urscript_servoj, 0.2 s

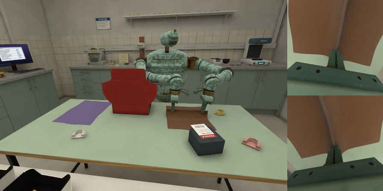R joints 91 -6 -82 57 113 -115 10, 557 51 47, 0 -5 -100, 100 2 0, 2. L joints 88 48 -79 92 118 -102 -15, 552 251 49, 1 -14 -99, -100 -2 -1, 2. Torso joints 248. Base. Camera 1446 -8 487, -92 -15 -35, -15 99 -2
servoj([1.5898, -0.1025, -1.4299, 0.9983, 1.9745, -2.0146, 0.1662]) # right
rq_move(250) # right
servoj([1.5378, 0.8339, -1.3863, 1.5973, 2.0608, -1.7863, -0.2553]) # left
rq_move(250) # left
set_torso([0.248])
set_base([0.000, 0.000, 0.0000])

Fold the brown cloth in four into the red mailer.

servoj([1.6566, -0.0498, -1.4318, 1.1138, 2.0537, -2.0614, 0.3161]) # right
rq_move(255) # right
servoj([1.6035, 0.8066, -1.3721, 1.5862, 2.1278, -1.8519, -0.2707]) # left
rq_move(255) # left
set_base([0.000, 0.000, -0.0002])
